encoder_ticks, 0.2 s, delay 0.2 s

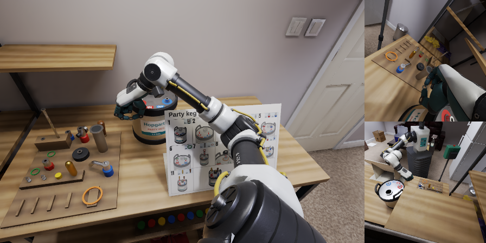R joints 27 63 108 86 -83 -25, 478 -391 189, 4 0 -100, 69 72 3, 2, tips 18 33 106, 18 59 108, 6 43 68, -10 41 61, -22 40 56. Torso joints 282. Base. Head -56 38. Camera 81 -77 609, 38 -65 -65, -83 -56 7
2350,2765,3279,3031,1101,1764,2,18,33,106,18,59,108,6,43,68,-10,41,61,-22,40,56,282,0,0,2048,1410,2480

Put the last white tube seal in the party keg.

2497,2825,3047,3167,934,1545,0,18,35,105,19,56,106,6,43,69,-10,41,61,-21,40,55,282,0,0,2048,1410,2480
